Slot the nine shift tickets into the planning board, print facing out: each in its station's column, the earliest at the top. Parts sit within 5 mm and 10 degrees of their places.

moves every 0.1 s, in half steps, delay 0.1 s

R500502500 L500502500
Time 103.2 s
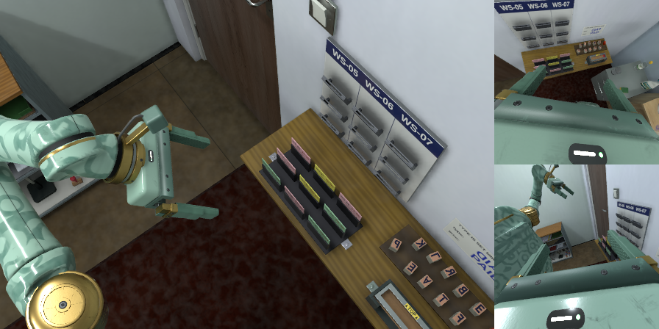C565 R530663211453506588588505546110e505704134 L470653315568573508514498401110e370646328

B501504500
B503515500
B505528500
B507537500
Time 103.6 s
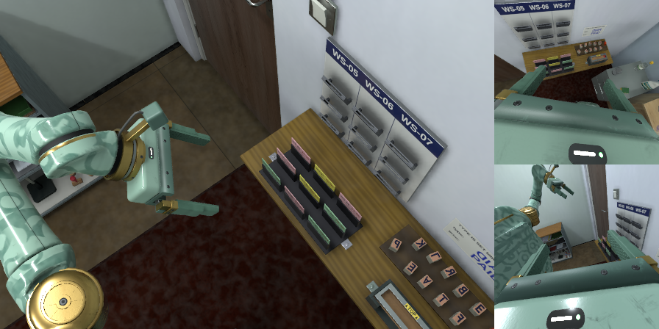C565 R530663213454506588589505546110e505704137 L470653317568573508514499401110e370646331

B508541501
B508539501
B506530500
B503516500
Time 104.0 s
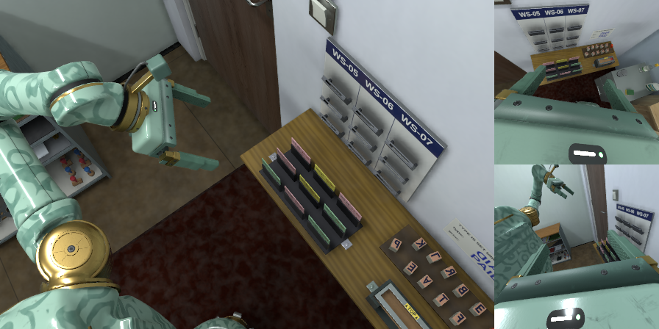C565 R530663234453506588588505546110e505704156 L470654338568573508514498401110e369646350

L498500491
hold
hold
hold
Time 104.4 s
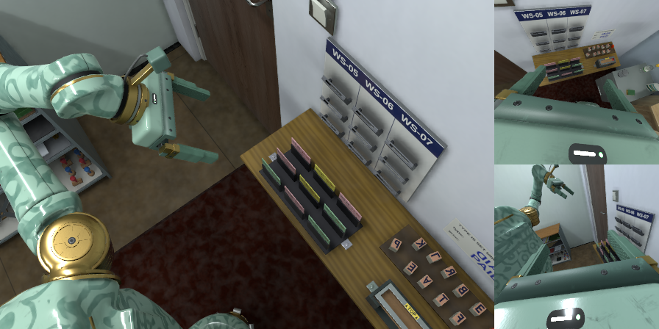C565 R530663233453506588588505547110e505704157 L470653337568573508514498401110e369646351

hold
hold
hold
hold
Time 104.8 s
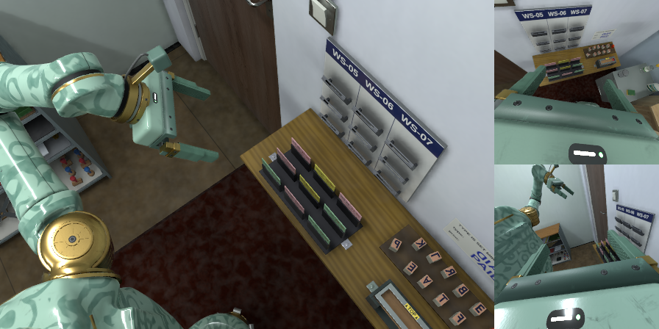C565 R530663234453506588588505547110e505704157 L470653338568573508514498401110e369646351

hold
hold
hold
L502502496500502500500
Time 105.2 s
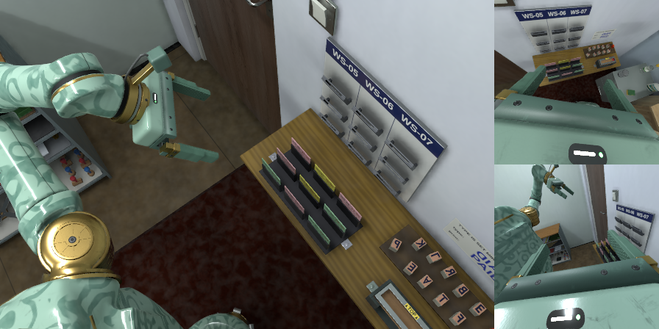C565 R530663234453506588588505546110e505704157 L470653338568573508514498401110e369646351

L511506489500508500500e509494505
L522510480497518500500e517492509
L533512471496526498500e523490513
L543514461495532497500e532490518
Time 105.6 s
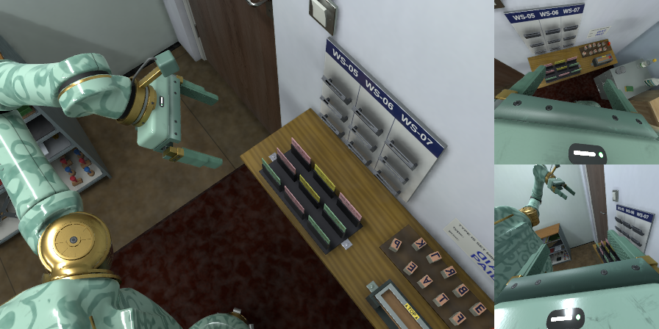C565 R530663234453506588588505546110e505704157 L474655334569573499502496400110e372645353

L550518450493538495500e541492523
L557520440488544491500e548494526
L562520433483546488500e555498528
L565518428476546483500e559506530
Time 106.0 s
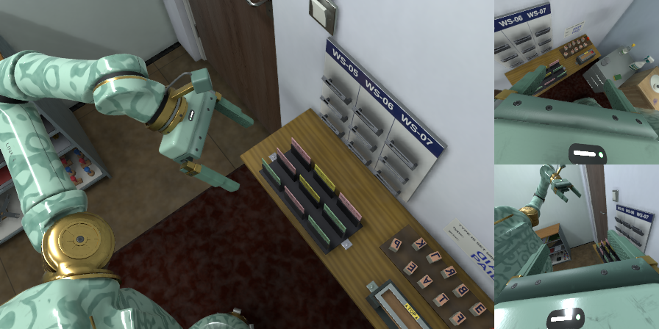C565 R530663234453506588588505546110e505704157 L486658322568568473472489404110e382643358

L568518428471542477500e564514529
L572516433466536473500e564522529
L575518446461526470500e564534526
L578522464457512468500e561548523
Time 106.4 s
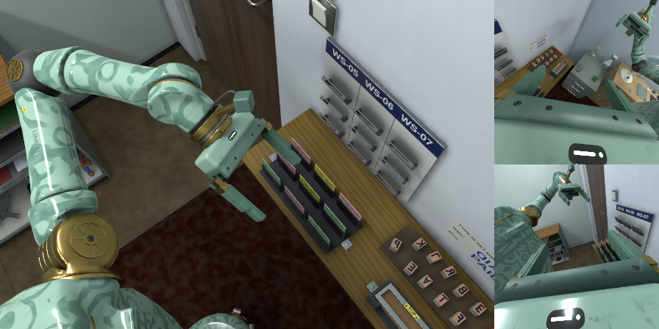C565 R530663234453506588588505546110e505704157 L501662308567546442446476419110e396648364

L583528486455496469500e556560519
L584544513458482472500e547570514
L583566537461466477500e539578507
L577592559468452482500
